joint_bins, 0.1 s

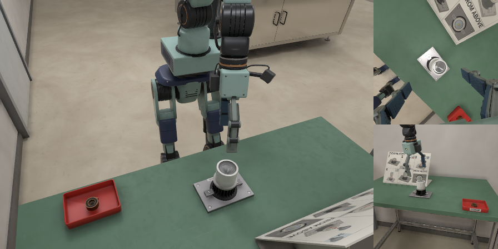R joints -10 27 -26 101 18 42 85, 576 -102 1047, 23 -5 -97, 92 -32 24, 130. Torso joints 410. Base. Camera 1011 -373 1506, -72 26 -65, 32 95 3

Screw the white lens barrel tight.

128 118 130 140 123 118 113 254 128 128 128 128
